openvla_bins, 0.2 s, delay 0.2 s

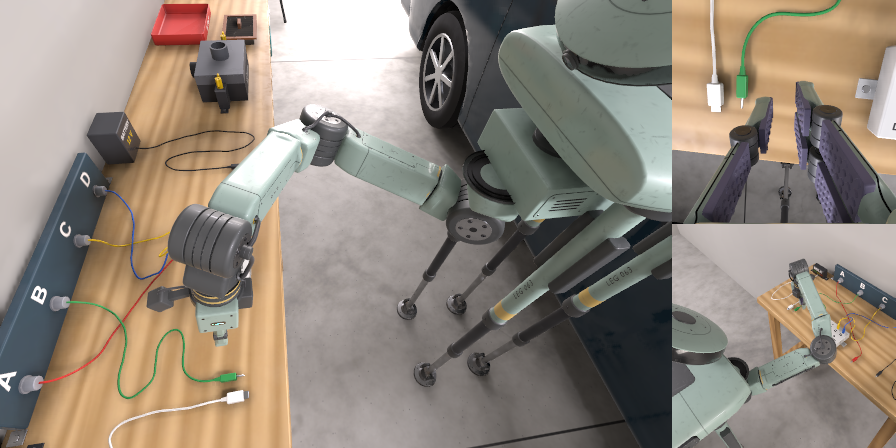R -192 176 548, -22 64 73, -23 -77 60, 18. Base. Camera 1532, 4 -58 -81

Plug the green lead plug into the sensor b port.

127 142 130 135 149 119 38 128 128 128
